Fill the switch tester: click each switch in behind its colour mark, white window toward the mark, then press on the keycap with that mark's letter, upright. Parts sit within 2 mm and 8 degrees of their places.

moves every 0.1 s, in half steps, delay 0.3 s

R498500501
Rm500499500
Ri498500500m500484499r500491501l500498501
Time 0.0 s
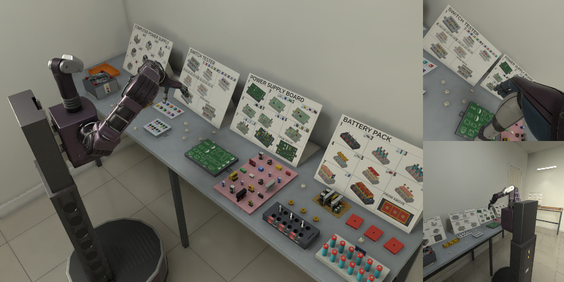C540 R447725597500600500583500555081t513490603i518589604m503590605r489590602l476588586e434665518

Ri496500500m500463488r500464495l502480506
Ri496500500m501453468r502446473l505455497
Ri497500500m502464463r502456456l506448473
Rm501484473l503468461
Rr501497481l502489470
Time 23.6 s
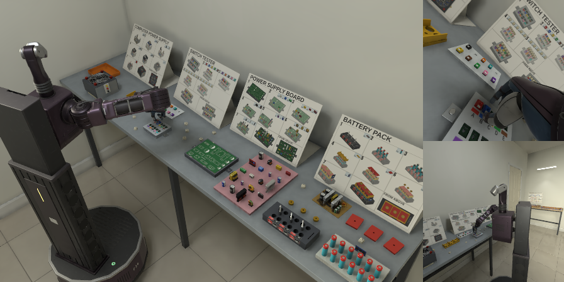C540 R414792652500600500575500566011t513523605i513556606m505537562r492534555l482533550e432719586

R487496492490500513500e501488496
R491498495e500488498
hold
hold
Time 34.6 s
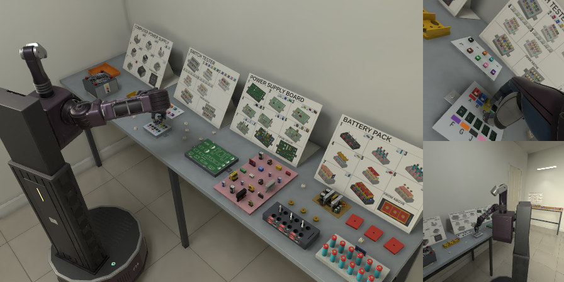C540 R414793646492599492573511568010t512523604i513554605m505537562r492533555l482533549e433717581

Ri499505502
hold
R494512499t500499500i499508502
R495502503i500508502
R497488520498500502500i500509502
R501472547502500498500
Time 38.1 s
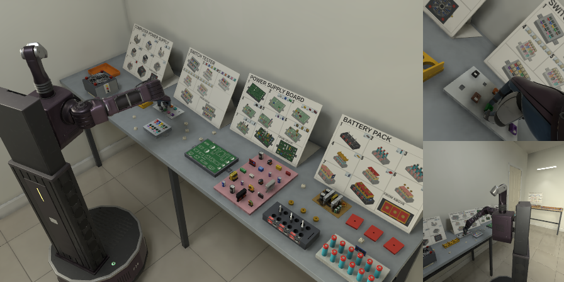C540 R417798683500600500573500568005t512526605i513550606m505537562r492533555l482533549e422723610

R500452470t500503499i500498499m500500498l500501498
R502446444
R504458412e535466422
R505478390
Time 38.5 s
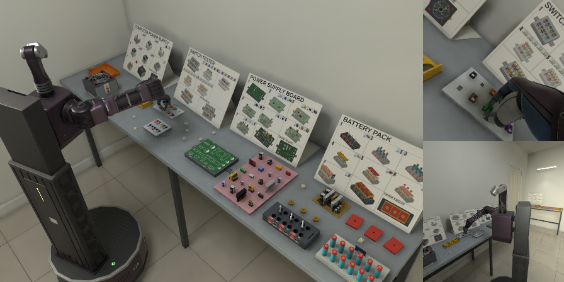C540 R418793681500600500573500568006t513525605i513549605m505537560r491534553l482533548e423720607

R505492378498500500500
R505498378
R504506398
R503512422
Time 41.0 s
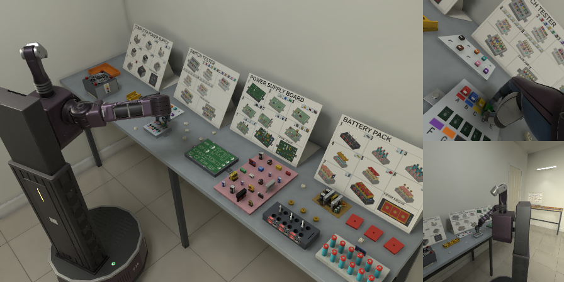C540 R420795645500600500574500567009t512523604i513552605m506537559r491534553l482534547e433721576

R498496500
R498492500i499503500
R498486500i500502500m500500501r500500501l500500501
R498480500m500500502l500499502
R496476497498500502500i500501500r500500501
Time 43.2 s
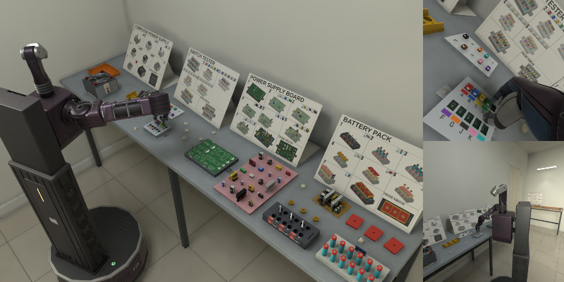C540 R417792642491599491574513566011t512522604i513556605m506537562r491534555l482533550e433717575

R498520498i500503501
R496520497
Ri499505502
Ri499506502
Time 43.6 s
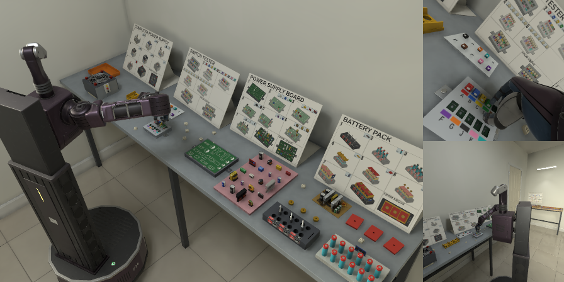C540 R418793643492599493574511566010t512522604i513553604m506537562r491534555l482533550e433720575

hold
Ri499507502
R494510499t500499500i499510502
R493496505i499511502
R492482529498498502500
R491470563502498498500
R487470595505500495500i500497499
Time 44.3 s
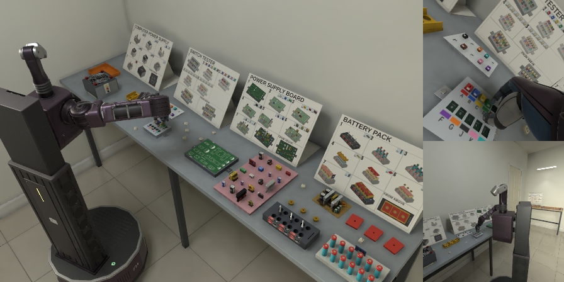C540 R417793642492599492574511566011t512522604i513554605m506537562r491534555l482533550e433720575

R483482621507500493500i500495499e472486611
R479494636507498491500
R480500639507498491500i500497500
R480500624507498493500
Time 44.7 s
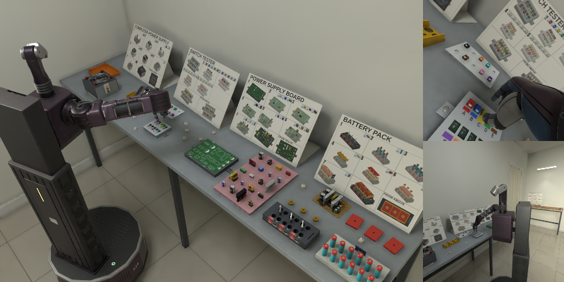C540 R416789653492599493574510567016t512522604i512562606m506537562r491534555l482533550e432718584

R483502603507498493500
R488508569507500495500
R493516537
R498516512
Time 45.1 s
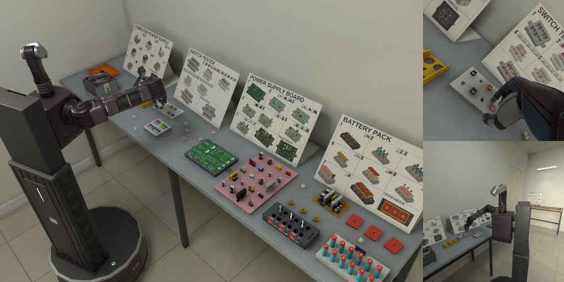C540 R413788679497600497573504568013t512521604i512558605m506537562r491534555l482533550e423718607

R498510502
hold
R498500500
hold
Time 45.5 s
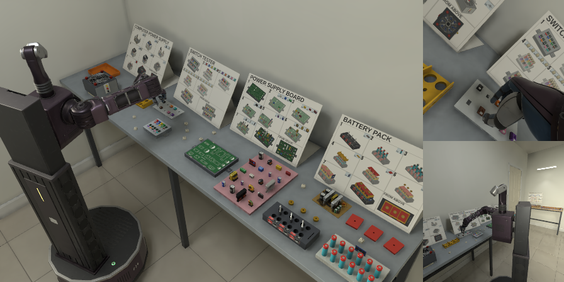C540 R411791689499600500573501568013t512521604i512557605m506537562r491534555l482533550e419722614

hold
R498502500500498498500
R498508500e498496502
R496518499
R498524500
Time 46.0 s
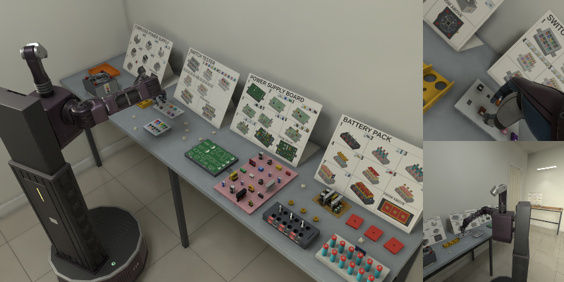C540 R411791689500600500573500568013t512521604i512557605m506537562r491534555l482533550e419722614

R496526499
R498520500
R498514500
R498508500t500504500i500494500
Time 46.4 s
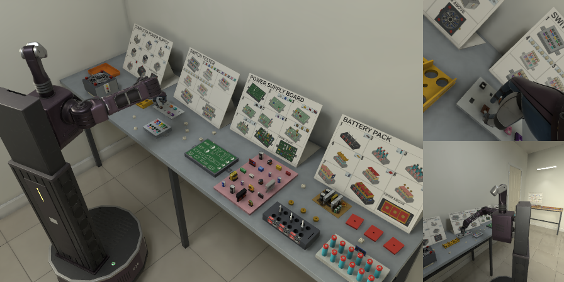C540 R411796689500600500573500569013t512521604i512557605m506537562r491534555l482533550e418724615

hold
Rt500504500i501494500
Rt500504500i501494500
Ri501494500
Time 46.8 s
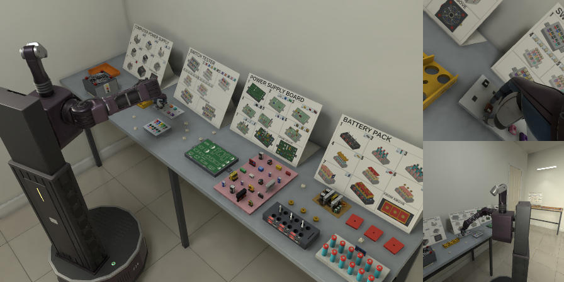C540 R411798689500600500573500569010t512523604i512555606m506537562r491534555l482533550e418725616

Rt501500500i500498499
R498496498t500502499i500497498m500500499r500500499l500500499
R499486496m500500498
R499472492t500506499i500496499r500500498l500500498
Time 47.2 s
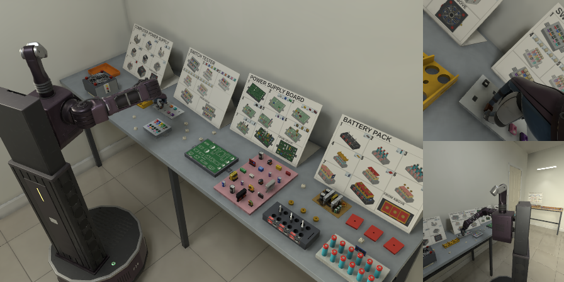C540 R411798689500600500573500569005t512525605i513550606m506537562r491534555l482533550e418725616

R504454474
R511446449
R520456418e545468424
R525476394e547474408
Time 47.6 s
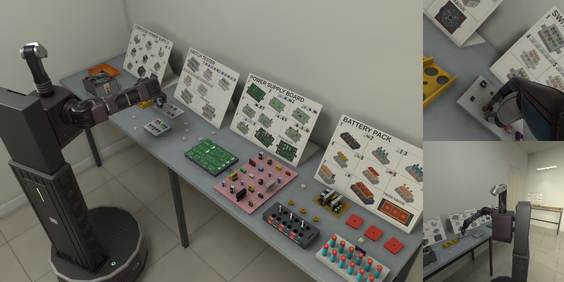C540 R412795688500600500573500569005t512526604i513550605m506537560r491534554l482533548e418724615

R527492379
R530498375
R530500377
R527502383
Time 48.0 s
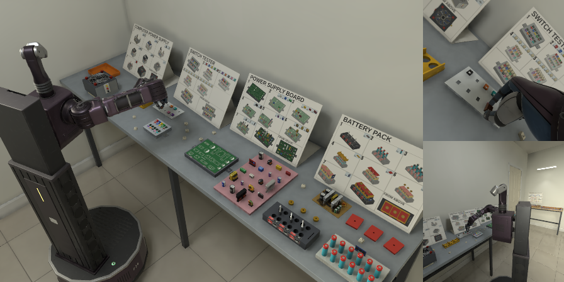C540 R417787669500600500573499569005t512526605i513550606m506537560r491534553l482533548e428717596

R520506404
R514512429
R508520461
R505522482
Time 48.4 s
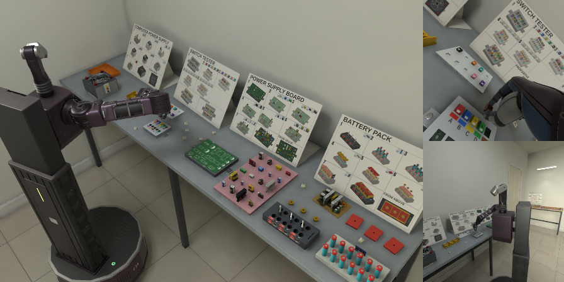C540 R422788649500600501573499569005t512526605i513550606m506537560r491534553l482533548e433719578

R501516496
hold
hold
hold
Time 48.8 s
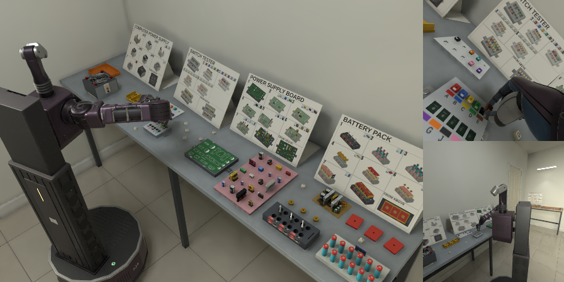C540 R424791641500600500573500569005t512526605i513550606m506537560r491534553l482533548e434722568

R498502502500502500500e499496506
R498504502500504500500e501496504
R498510502e499502510
R498514500500504500500e501504504
R498514500e499502508
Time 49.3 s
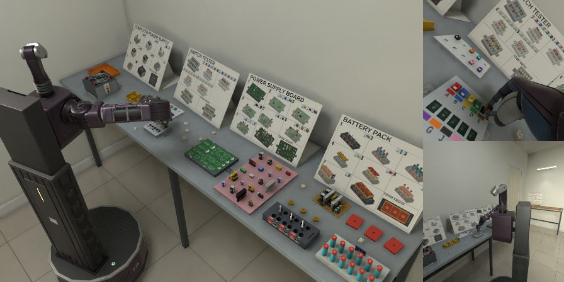C540 R423792641500600500573500568005t512526605i513550606m506537560r491534553l482533548e434721569

R498512500e502504502
R498508502e500504502
R498504502t501503499i501496499m500500499
Rt500501500i500499500
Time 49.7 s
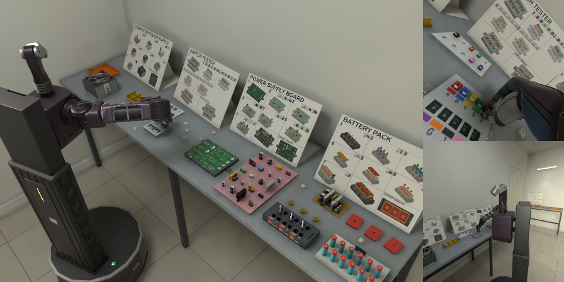C540 R423795641500600500575500567005t512526605i513550606m506537560r491534553l482533548e434722571

Rt500499500i500501500m500500501
R498500500t500497500i499504500m500500501
Rt500496500i499505500
hold
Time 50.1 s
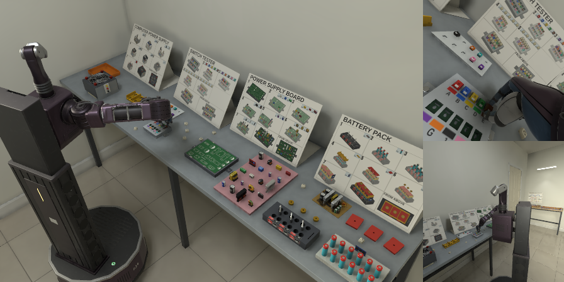C540 R423795642500600500575500567005t512526605i513550606m506537559r491534553l482533548e434722571

R498500500t500499500
hold
Ri500503500
hold
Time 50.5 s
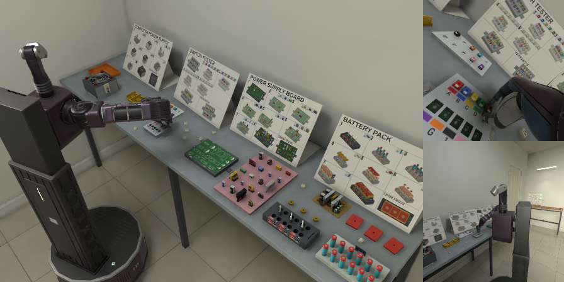C540 R423795641500600500575500567011t512522605i513554605m506537560r491534553l482533548e434722571

R498498500i500503500
R498492500
R498486500i499503500
R498480500i500501500m500500501r500500501l500500501
R496476499498500502500i500499500r500500502
R493480495493500507500
R487488490490500513500m500500501l501500501
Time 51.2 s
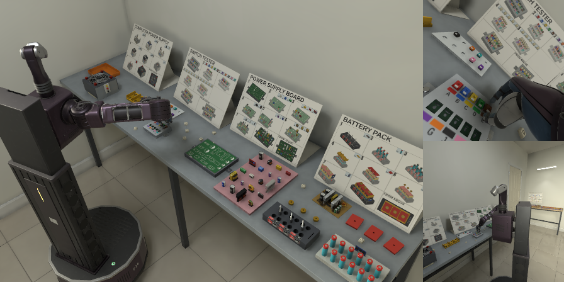C540 R423794641500600500575500567012t512522605i512557605m506537560r491534553l482533548e434721570

R486494488488500514500
R487496490490500511500
R493498495493500507500l500500501
hold
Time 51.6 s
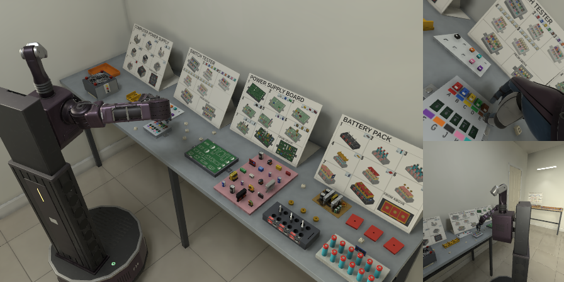C540 R422791640494600495574507566012t512522605i513556605m506537562r491534555l482533549e434720569

hold
hold
R498502500
R498506502
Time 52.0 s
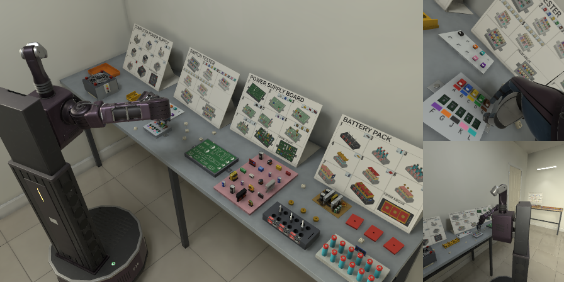C540 R421790639490599491574513566012t512522605i513556605m506537562r491534555l482533550e434719569

R498512500
R498516500
R498518500
R496518499
R496520497
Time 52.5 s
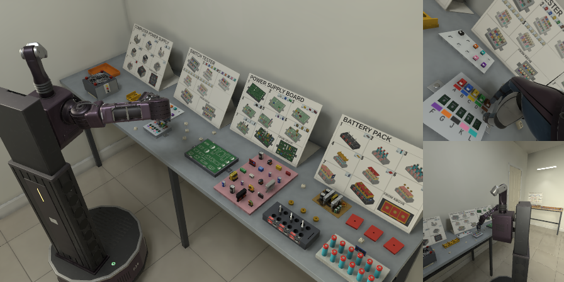C540 R421792639490599491574513566012t512522605i513556605m506537562r491534555l482533550e434720569

R496522497
hold
hold
Ri500502501
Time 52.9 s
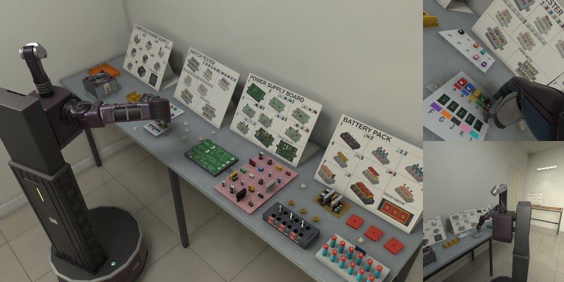C540 R421793639491599493574512566011t512522605i513555605m506537562r491534555l482533550e434721570

Ri500503501
hold
R494510499t501499500i500505502
R497494506498498502500
R502480529500498500500i500505502e499482518
R512470560503498494500i500504501
R521472592505498491500i500499499
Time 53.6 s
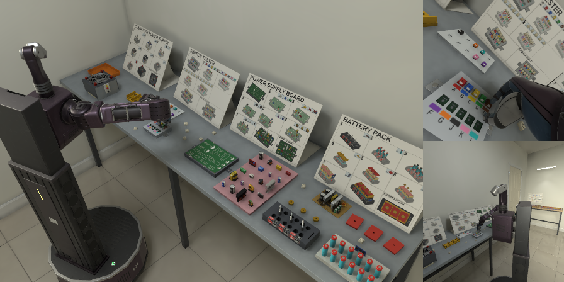C540 R421793639491599492574512566012t512522605i513555605m506537562r491534555l482533550e434721570

R526484615510496489500i500498499
R528494615509496491500e481494590
R524500598509498491500
R517506567507498493500
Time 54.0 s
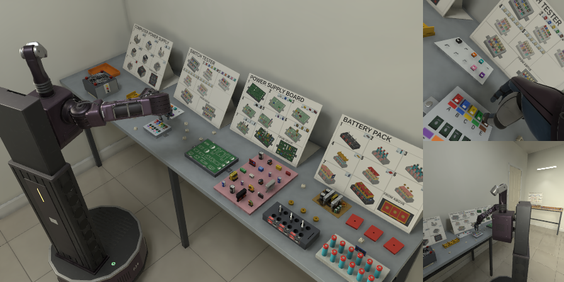C540 R424789652495600494573508567014t513522605i513559606m506537562r491534555l482533550e432718582

R507514537
R502516512
R498510502
R498502500
